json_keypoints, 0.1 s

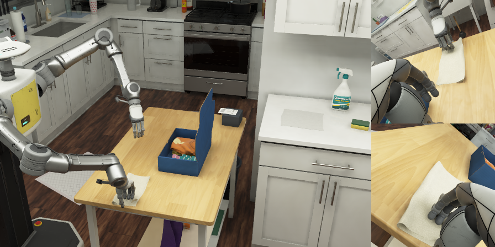R 655 -164 17, 0 -3 -100, 0 100 -3, 47, tips 13 19 134, 25 82 135, 7 82 135, -11 83 132. L 596 216 172, 0 -1 -100, -50 87 -1, 43, tips 14 -21 134, 25 -80 135, 6 -80 135, -11 -81 131. Base. Camera 1273 -1701 1245, -18 87 -45, 98 21 0
{"right": {"points": [655.1, -161.0, 136.9, 655.1, -197.9, 17.8, 655.1, -130.9, 16.0], "thumb": [13.3, 18.8, 134.1], "index": [25.0, 82.0, 135.0], "middle": [6.7, 82.1, 135.0], "ring": [-11.3, 83.5, 131.6]}, "left": {"points": [595.8, 217.1, 292.3, 580.1, 243.7, 172.2, 611.8, 189.0, 172.5], "thumb": [13.7, -20.9, 134.0], "index": [24.9, -80.3, 135.5], "middle": [6.4, -80.5, 135.2], "ring": [-11.2, -81.0, 131.5]}, "base": [0.0, 0.0, 0.000]}

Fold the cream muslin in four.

{"right": {"points": [655.2, -166.8, 134.4, 654.9, -203.7, 15.3, 655.0, -136.1, 13.5], "thumb": [13.1, 19.6, 133.4], "index": [25.0, 82.7, 135.2], "middle": [6.6, 82.8, 135.8], "ring": [-11.2, 82.7, 131.6]}, "left": {"points": [596.0, 216.8, 292.1, 580.2, 243.6, 172.0, 611.9, 188.7, 172.3], "thumb": [13.2, -20.4, 134.5], "index": [24.8, -80.2, 135.5], "middle": [6.3, -80.5, 135.1], "ring": [-11.2, -80.9, 131.4]}, "base": [0.0, -0.2, 0.000]}
